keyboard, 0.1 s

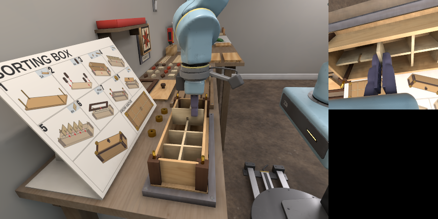R 63 218 408, 0 100 0, -23 0 -97, 4. Base. Camera 297, -3 46 89, 100 7 0

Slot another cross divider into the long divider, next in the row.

> a1 f3 s1 x4
